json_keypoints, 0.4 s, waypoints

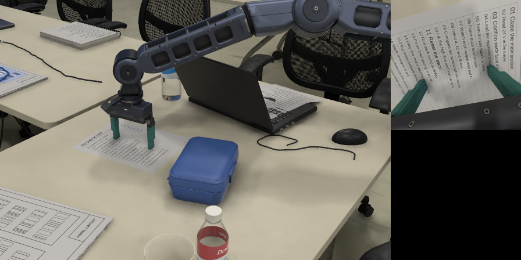R 671 -942 13, 0 0 -100, 14 -99 0, 110. Camera 1571 -65 708, -71 -52 -47, -59 81 1
{"arm": {"points": [671.2, -941.7, 133.0, 661.8, -877.6, 12.9, 679.9, -1006.0, 13.0]}}

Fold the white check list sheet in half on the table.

{"arm": {"points": [671.3, -941.6, 131.9, 663.8, -892.4, 11.8, 677.9, -991.2, 11.9]}}
